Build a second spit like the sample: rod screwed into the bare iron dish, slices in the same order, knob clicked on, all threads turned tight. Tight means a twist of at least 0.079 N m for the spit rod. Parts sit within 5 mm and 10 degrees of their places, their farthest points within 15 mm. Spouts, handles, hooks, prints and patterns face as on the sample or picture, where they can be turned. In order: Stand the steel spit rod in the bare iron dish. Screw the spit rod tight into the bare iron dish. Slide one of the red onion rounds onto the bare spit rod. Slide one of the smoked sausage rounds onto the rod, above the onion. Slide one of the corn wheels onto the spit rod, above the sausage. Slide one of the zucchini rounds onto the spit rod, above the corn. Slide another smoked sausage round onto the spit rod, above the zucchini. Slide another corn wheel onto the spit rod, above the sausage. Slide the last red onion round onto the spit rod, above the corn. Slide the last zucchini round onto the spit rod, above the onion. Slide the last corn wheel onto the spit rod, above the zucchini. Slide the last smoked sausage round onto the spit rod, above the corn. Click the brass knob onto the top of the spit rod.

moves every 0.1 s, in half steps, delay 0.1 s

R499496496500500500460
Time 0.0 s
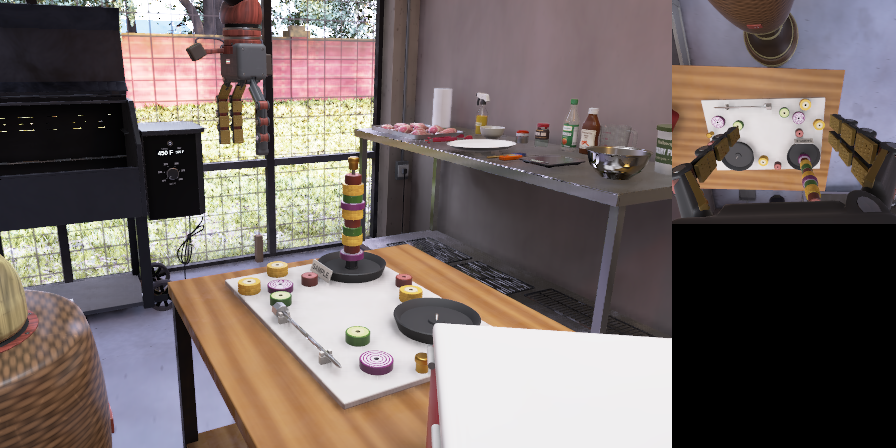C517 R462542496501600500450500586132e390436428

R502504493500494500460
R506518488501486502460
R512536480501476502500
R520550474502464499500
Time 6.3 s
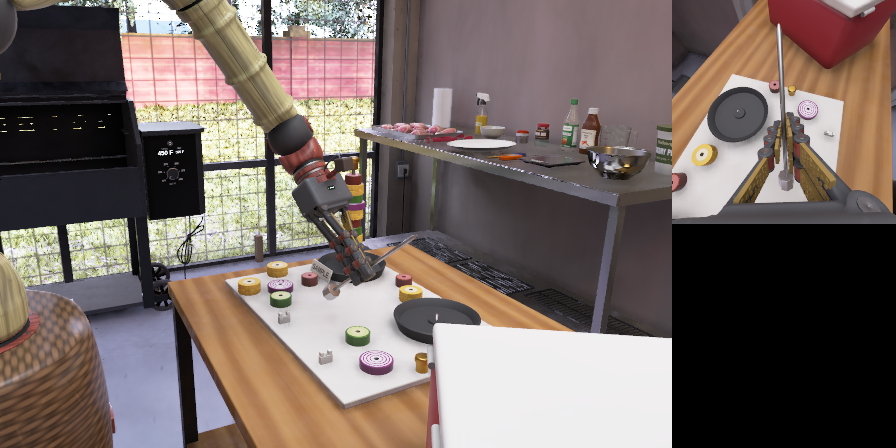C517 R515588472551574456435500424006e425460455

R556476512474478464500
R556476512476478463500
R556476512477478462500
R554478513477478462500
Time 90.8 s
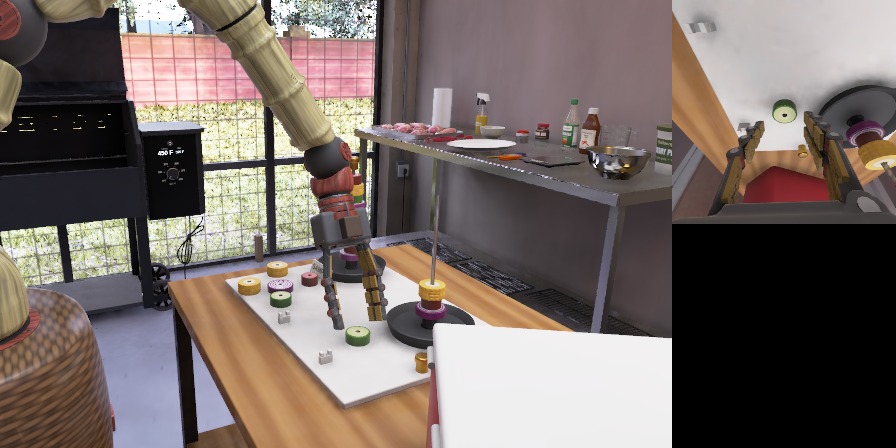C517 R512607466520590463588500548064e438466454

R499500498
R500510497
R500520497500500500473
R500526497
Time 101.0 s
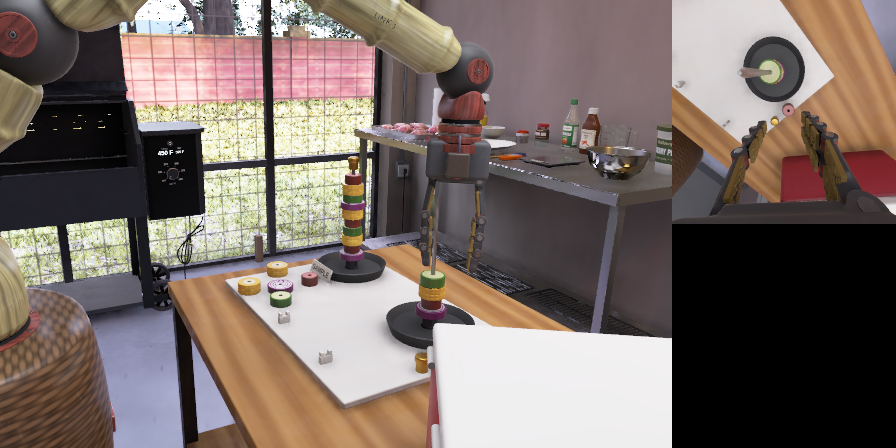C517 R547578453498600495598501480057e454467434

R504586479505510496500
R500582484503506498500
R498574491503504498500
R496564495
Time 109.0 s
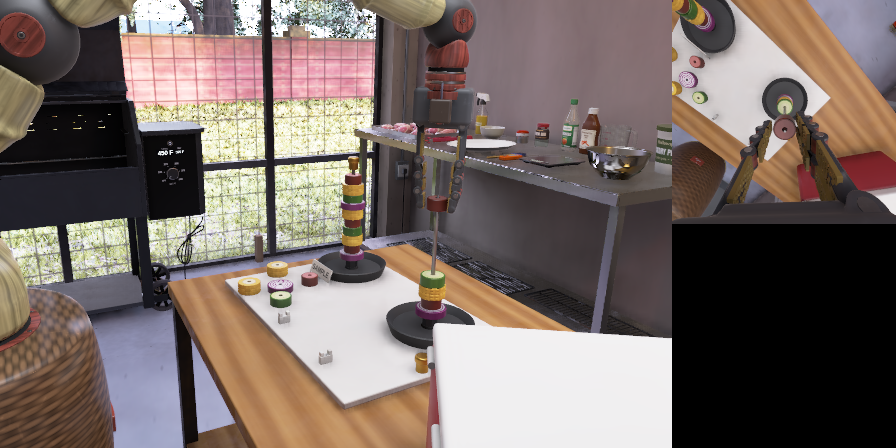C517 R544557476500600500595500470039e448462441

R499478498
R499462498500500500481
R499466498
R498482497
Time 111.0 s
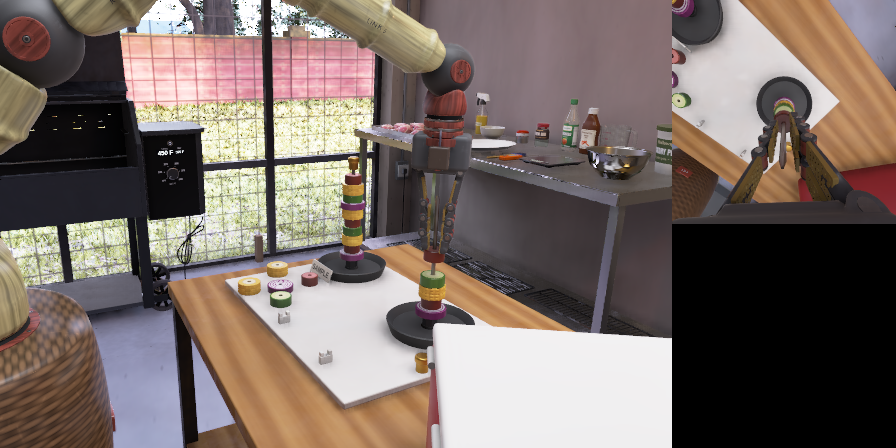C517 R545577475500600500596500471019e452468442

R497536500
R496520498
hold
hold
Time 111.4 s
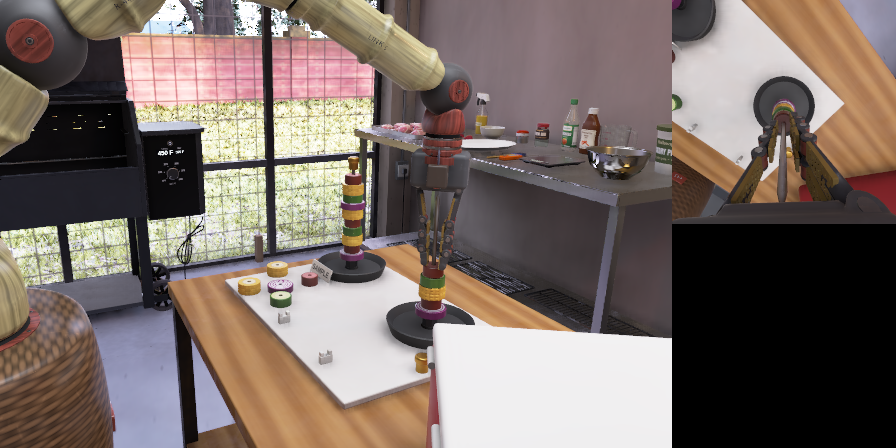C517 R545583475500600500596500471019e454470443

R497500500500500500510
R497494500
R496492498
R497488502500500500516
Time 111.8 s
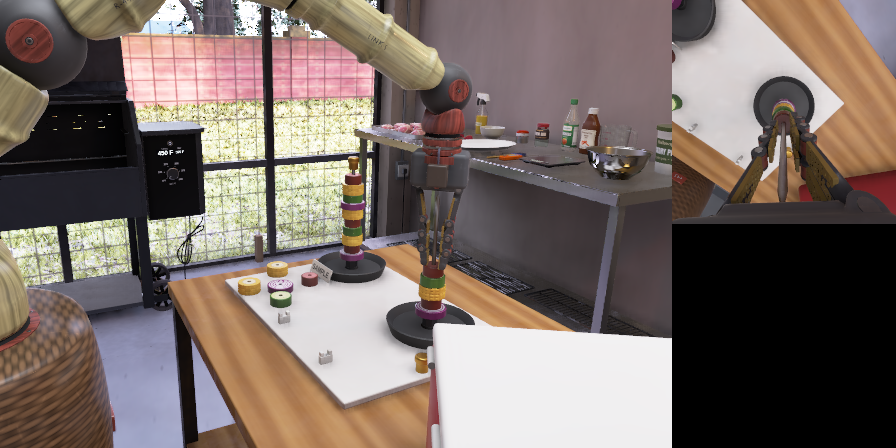C517 R545583475500600500596500471019e454470443

R502484522
R506480543
R493480559500494500500
R470482565500484500534
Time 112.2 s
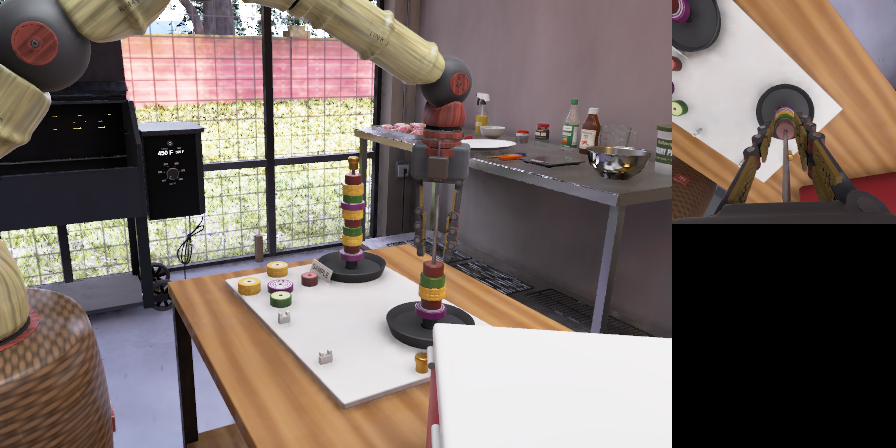C517 R546580481500600500596500471035e454471445

R434484552500474500500
R405490537500468500500
R393494529502466499500
R393498529501464502500
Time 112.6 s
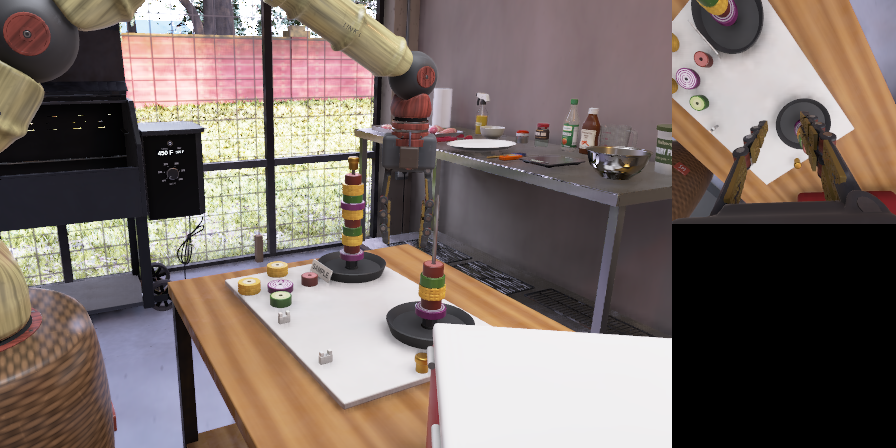C517 R531578492501600500600499491058e446465449

R398504535501464502500
R402510544501464502500
R404514550500462503500
R408518555500462503500
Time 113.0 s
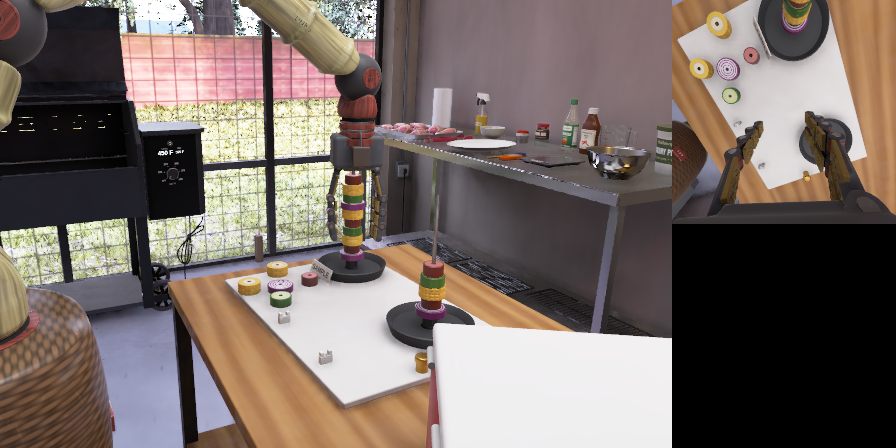C517 R509580501501600500598499518068e434458451

R415524560501462502500
R420528563501462502500
R428532570501464502500
R433538573501464502500
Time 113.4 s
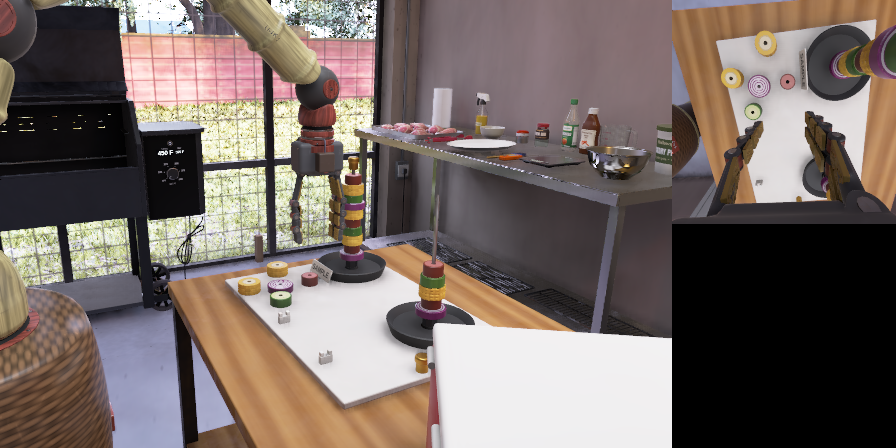C517 R491586515500600500589500545068e426457457

R438540577501464502500
R440540576501466502500
R441544574503466500500
R445546569503468500500
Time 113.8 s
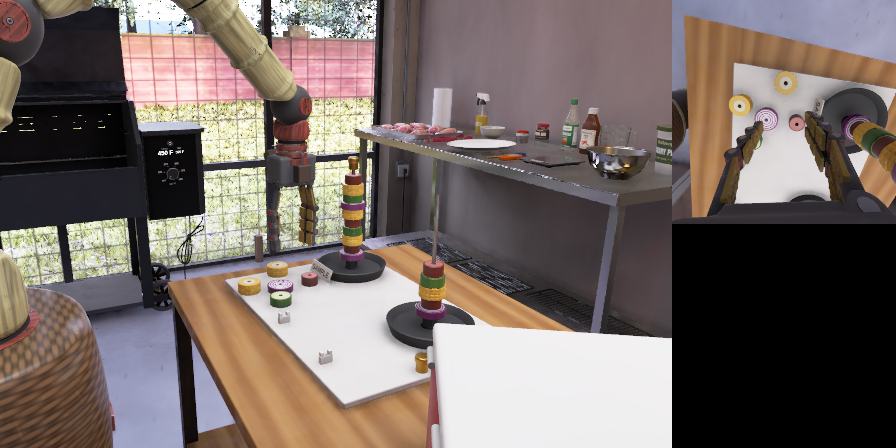C517 R478595532500600499574500567068e423461468

R457550552503476500500
R473548534503484500500
R487532513
R497512502
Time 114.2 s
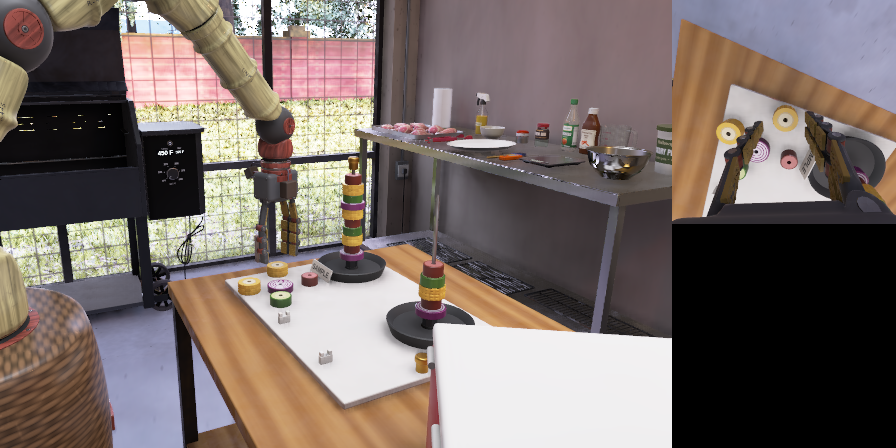C517 R469606543500600499562500578068e422468477

hold
R499498496
R499496496500500500500
hold
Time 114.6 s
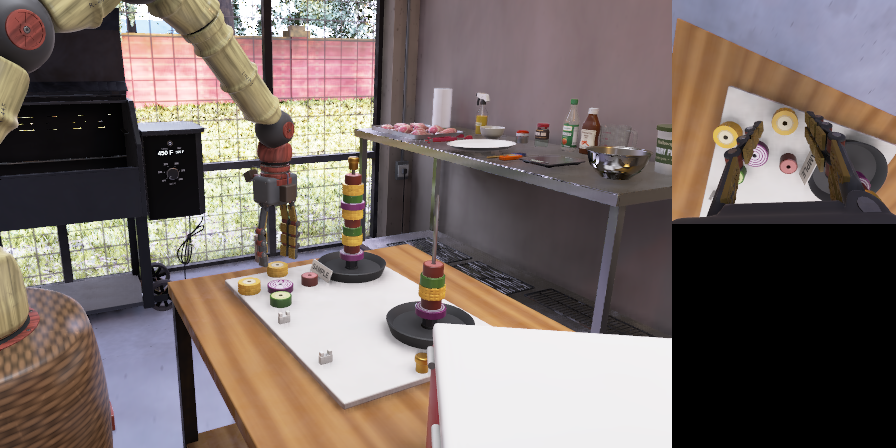C517 R469607543500600500562500578068e422469478

R499498498
R500510497
R502522499500500500468
R502530499
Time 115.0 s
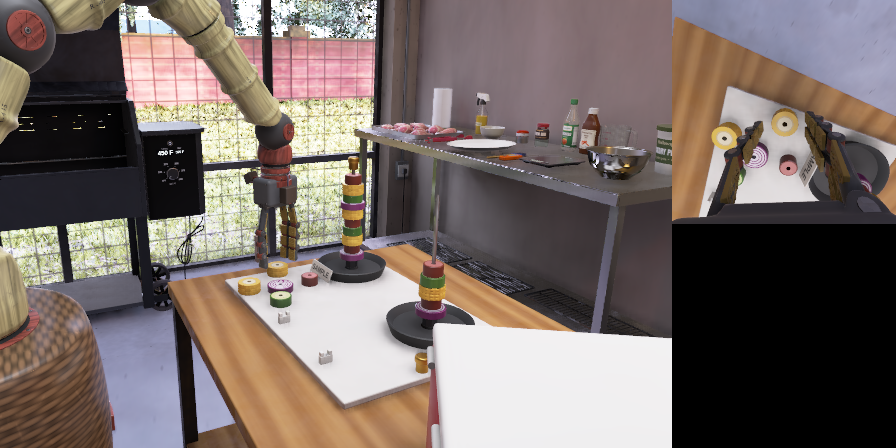C517 R470609543500600500562500578068e423470479

R502526499
R499514496
hold
hold
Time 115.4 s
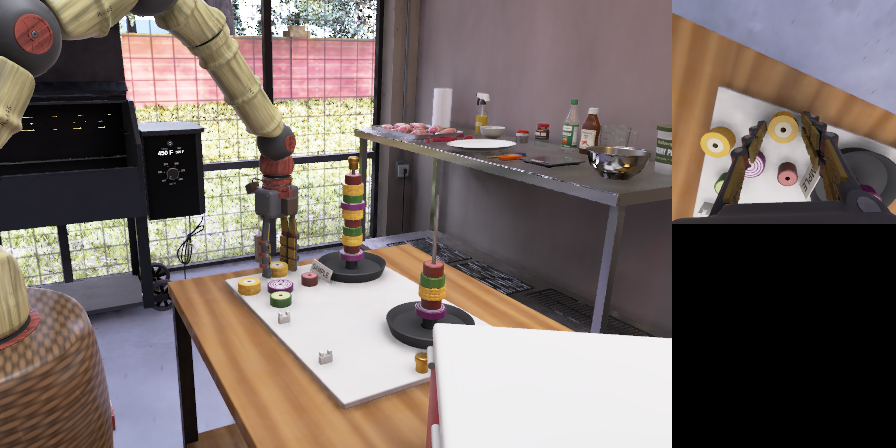C517 R470614543500600500562500578053e424473481

hold
hold
hold
hold
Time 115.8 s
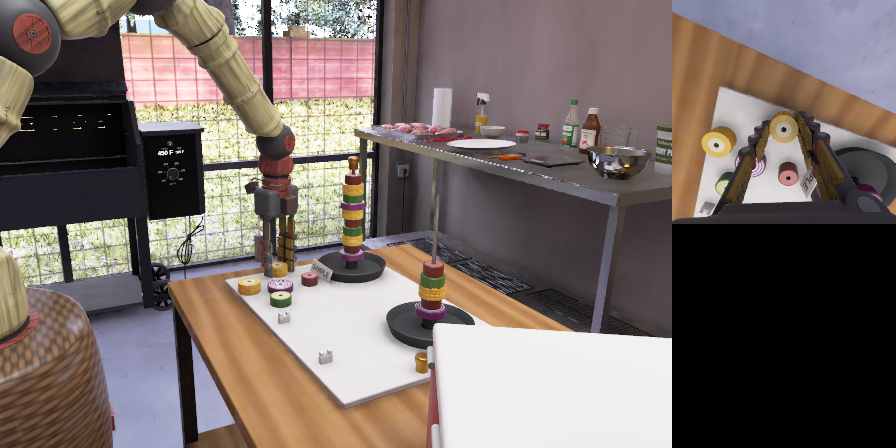C517 R470614543500600500562500578042e424473481

R500496497500500500493
R500496497500500500504
R500494497
R499474496
R502450493
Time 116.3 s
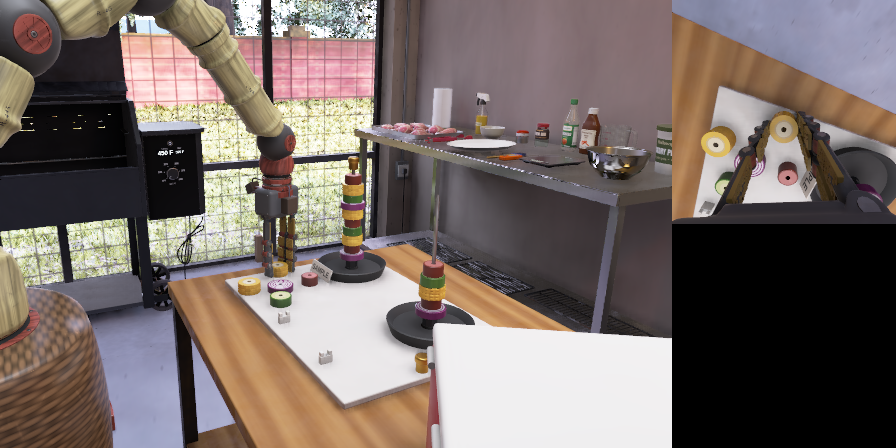C517 R470614543500600500562500578042e424473481

R515428480
R531418465
R547420450
R558432439
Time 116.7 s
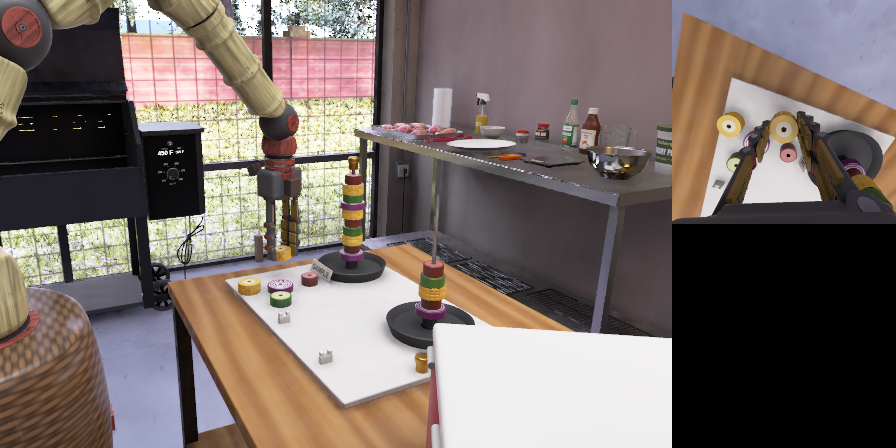C517 R473601540500600500562500578042e423466474

R563440435500500500500
R563440438
R562438436
R562438436
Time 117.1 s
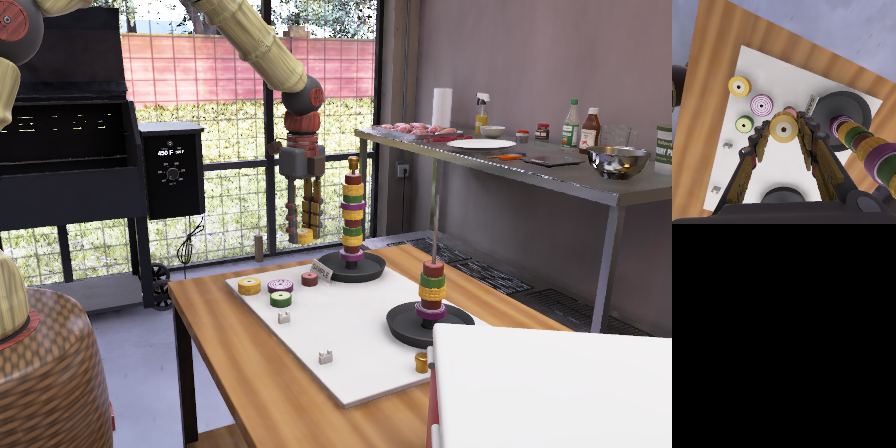C517 R486588527500600501562499578042e425460464

R562438436
R560440434
R562440433
R563438435
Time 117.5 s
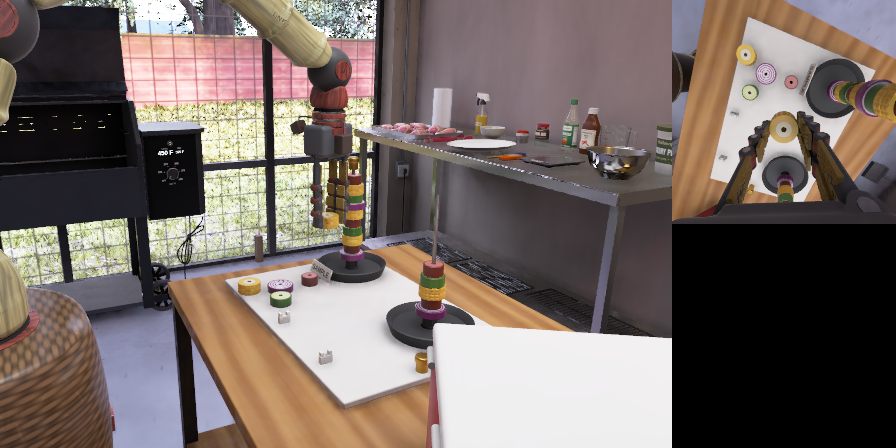C517 R500575513500600501562500578042e427456455

R562438436
R562440436
R562440436
R562440436
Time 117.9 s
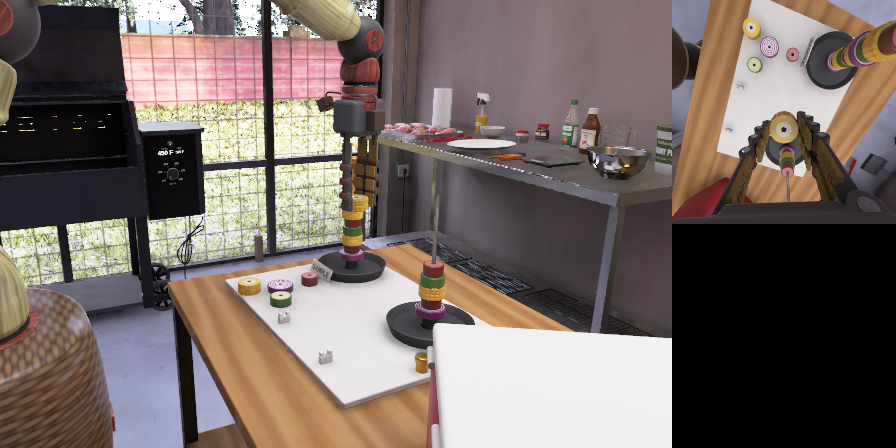C517 R513563499500600501562500578042e430454448

R560440434
R563442435
R571448439
R576458445
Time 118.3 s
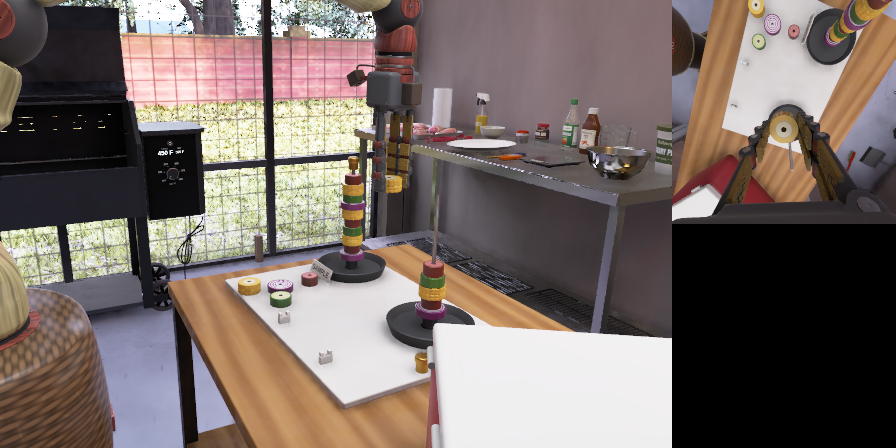C517 R527550486500600500562500578042e435454442

R573476457
R563488470
R539496485
R516496495
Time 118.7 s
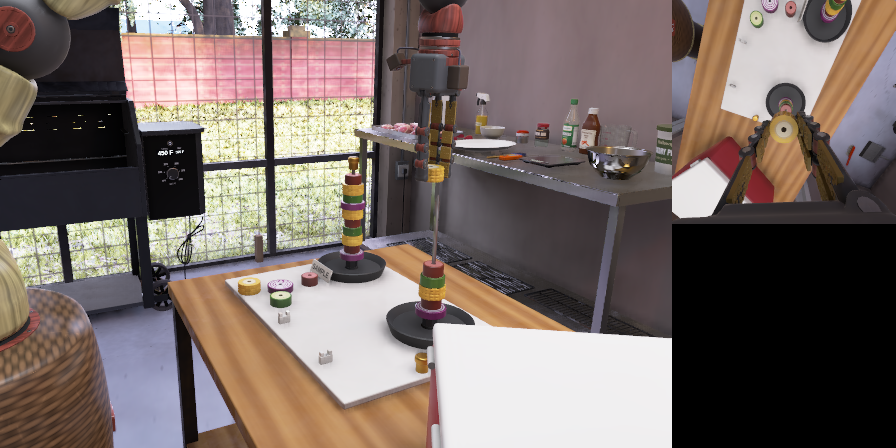C517 R543545476499600500562500578042e445460440

hold
hold
hold
hold
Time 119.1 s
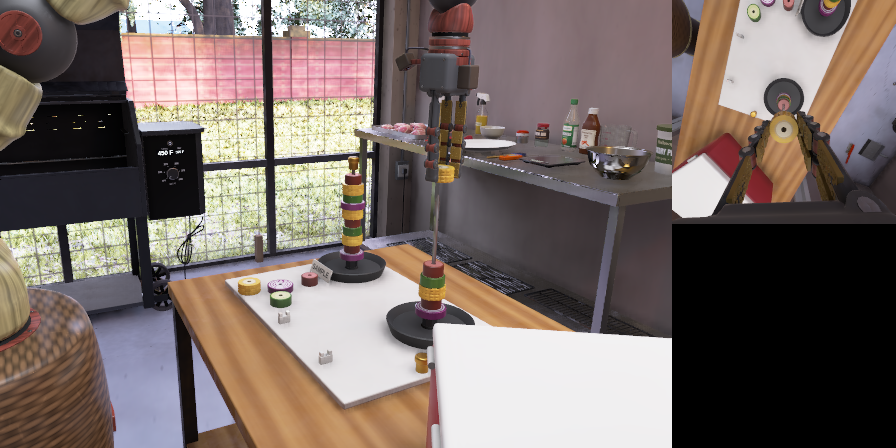C517 R545545476500600500562500578042e446461440

hold
hold
R495512497
R493528495
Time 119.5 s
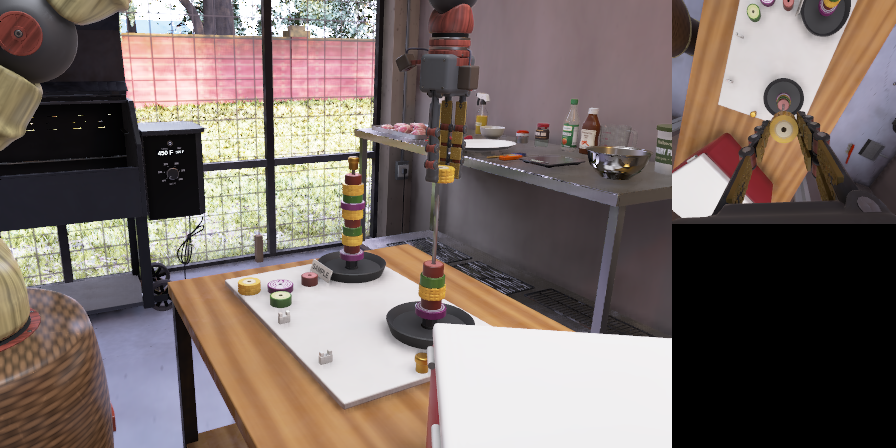C517 R545545476500600500562500578042e447461440

R495532497
R499524498
R497526500
R496536498
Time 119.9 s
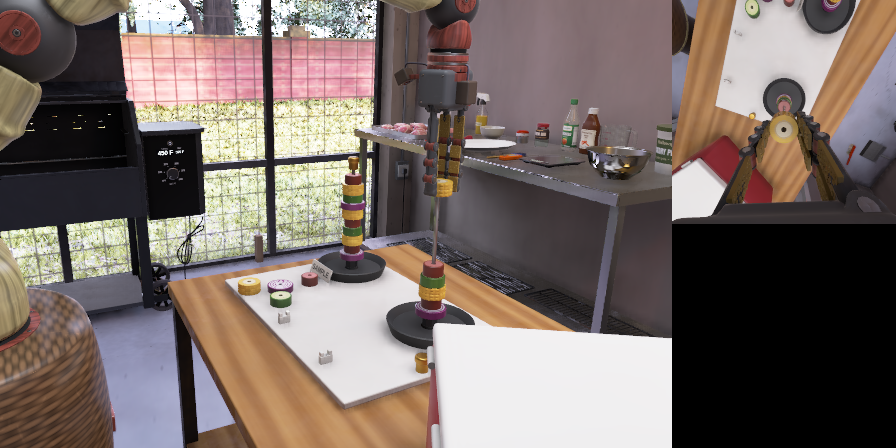C517 R545551476500600500562500578042e447462440

R496562498
R496594498
R497616500
R497620500
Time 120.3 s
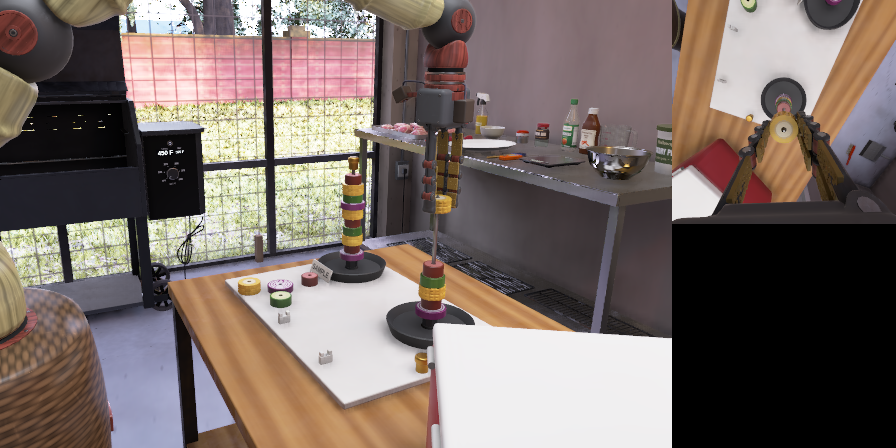C517 R545560476501600500562499578042e449464441

R496608498
R493592498
R493572498
R494554499
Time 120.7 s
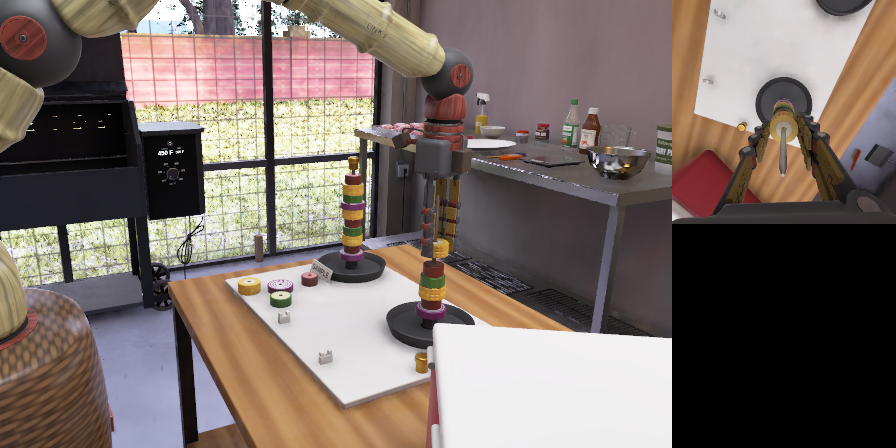C517 R545579476500600500562500578042e454470443

R496534498
R493530498
hold
Re517506505
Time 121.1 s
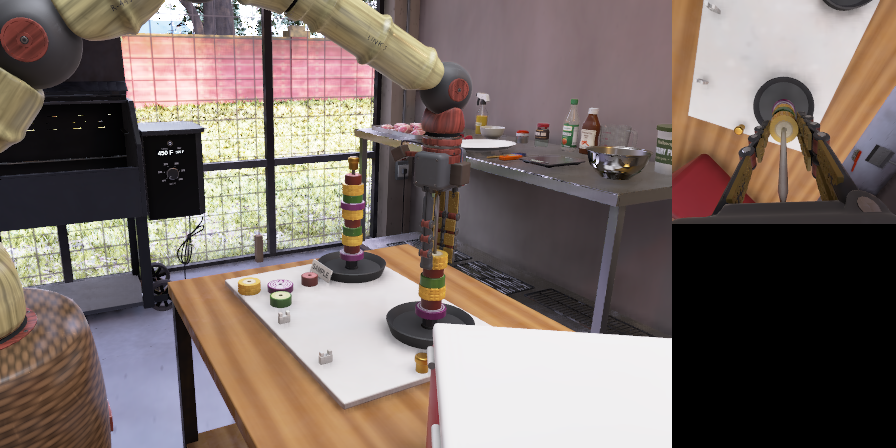C517 R545582476501600500562500578042e455472443

hold
hold
R495514497501500502510
R496500498
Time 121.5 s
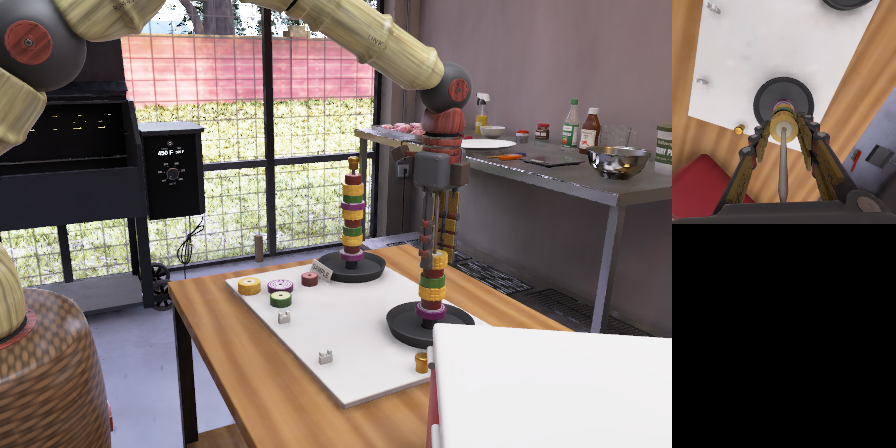C517 R545582476501600500562500578042e455471443

R494498499
R493498498
hold
hold
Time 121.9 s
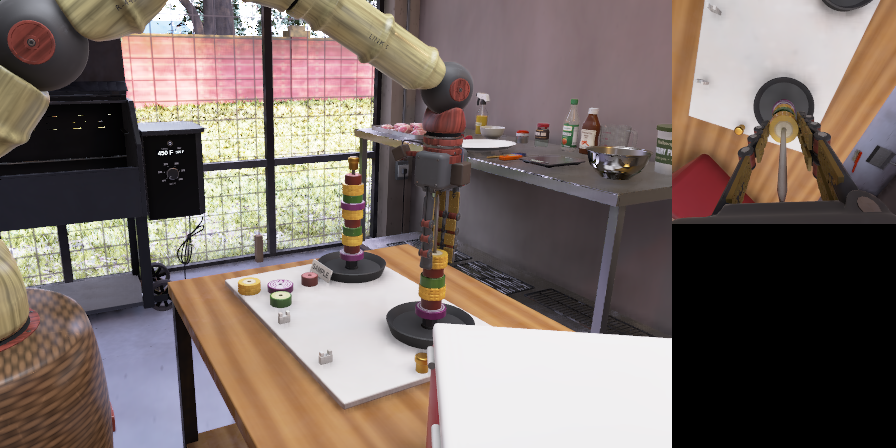C517 R545583476500600500562500578046e454470443

R496494498
R493494501500500500506
R478490515
R458486531500498500500
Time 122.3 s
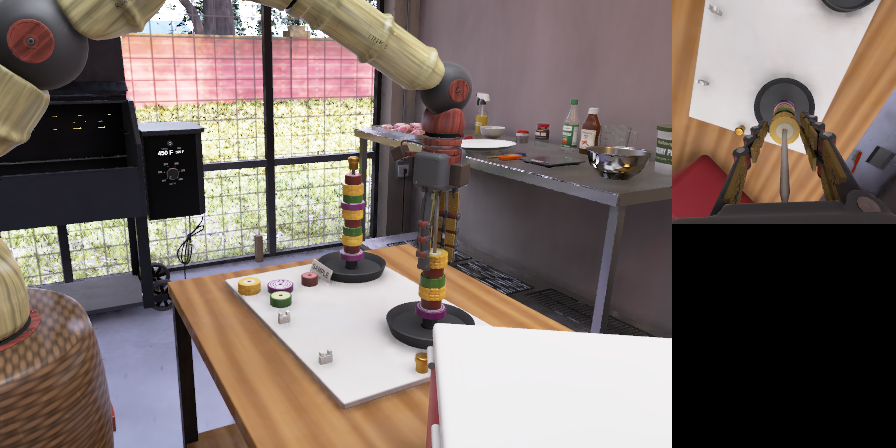C517 R544582476500600500562500578055e454470443

R433486548500492500500
R415490557500484500517
R414502555500472500500
R419516549500460500500
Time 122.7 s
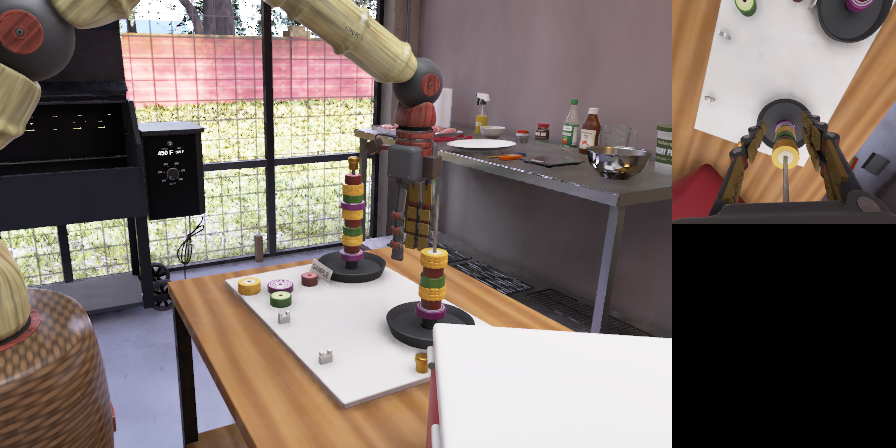C517 R532581485500600500557500582061e446464446

R427526543500454500500
R431526539501452502500
R430526537501452502500
R429524536501452502500
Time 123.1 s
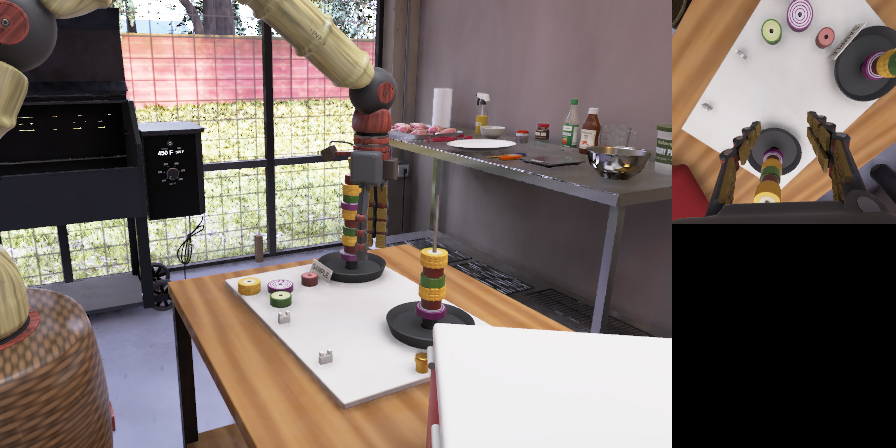C517 R516586495500600500528500596075e438461451

R429524536501452502500
R430524537501454502500
R429526536501454502500
R430526537502452499500
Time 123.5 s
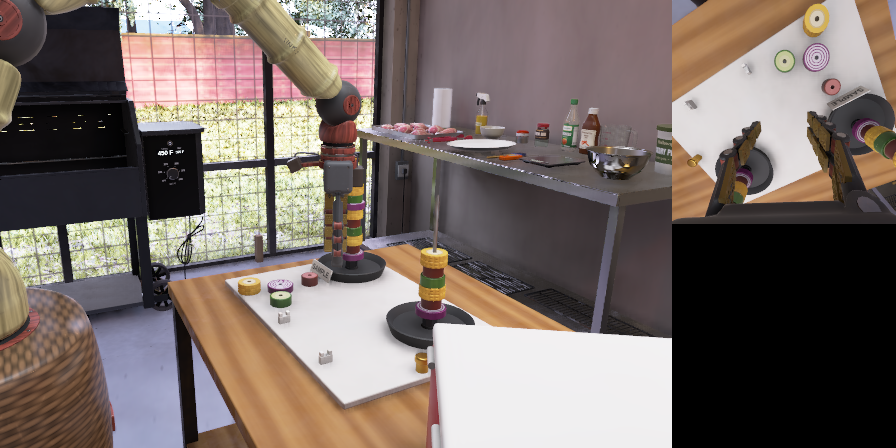C517 R501592504500600500492500600075e432459455

R432524536502452499500
R430526535501452502500
R432528536501454502500
R433534535501456502500
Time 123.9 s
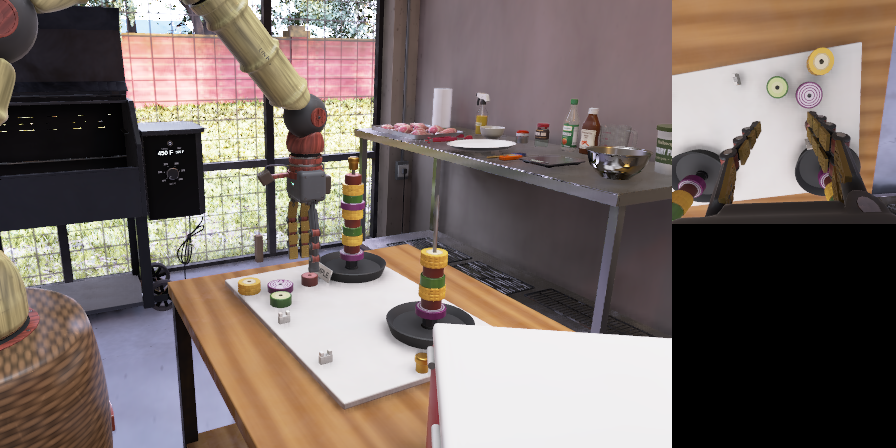C517 R486598513501600500458500591075e427459460

R445542528501464502500
R462544517501474502500
R479532506501486502500
R493514501
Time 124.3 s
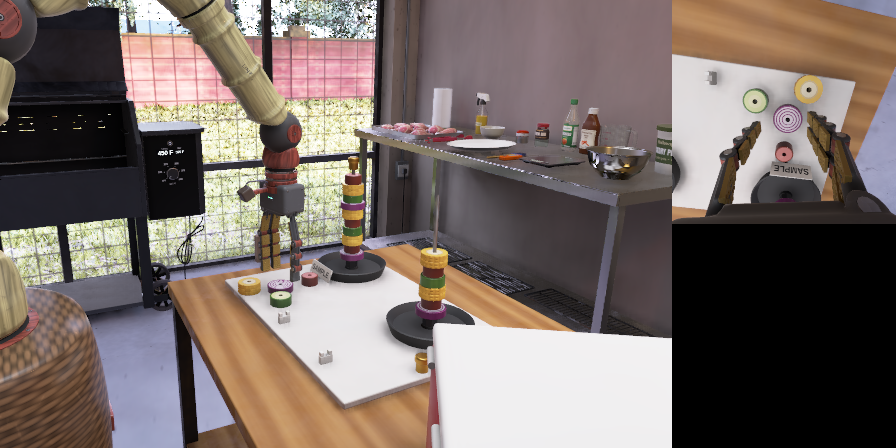C517 R474607519500600500435500576075e424463466

hold
hold
hold
hold
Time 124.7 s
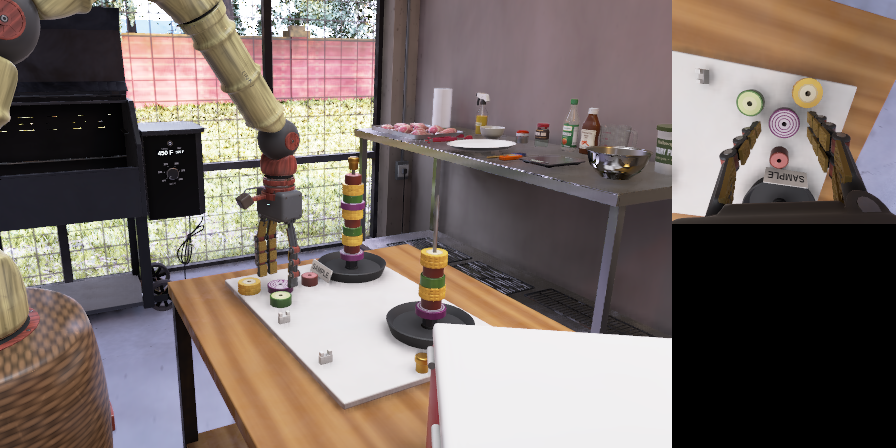C517 R473609520500600500433500574075e425463467

R500498497
R502496496
hold
hold
hold
